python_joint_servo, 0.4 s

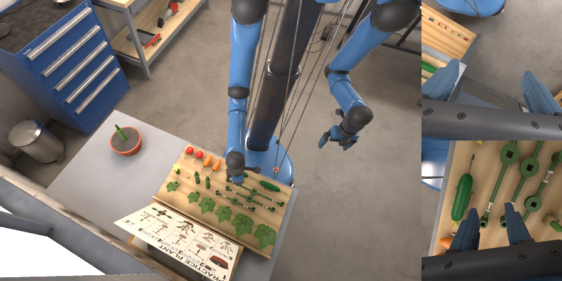R joints -1 -1 89 7 -90 80, 418 -178 98, -4 13 -99, 98 19 -1, 39. L joints 0 -24 136 0 -112 0, 274 216 244, 0 0 -100, 0 100 0, 94. Torso joints 845. Base. Camera 813 -245 1158, -49 -7 -87, -11 99 -2
right.servo_j([-0.025, -0.020, 1.561, 0.130, -1.577, 1.400])
right.gripper.move(0.039)
left.servo_j([-0.001, -0.421, 2.376, -0.003, -1.953, 0.001])
left.gripper.move(0.094)
torso.move(0.845)
base.move(0.000, 0.000, 0.000)

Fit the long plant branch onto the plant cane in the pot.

right.servo_j([-0.231, 0.080, 1.366, 0.143, -1.434, 1.666])
left.servo_j([-0.002, -0.422, 2.377, -0.003, -1.953, 0.002])
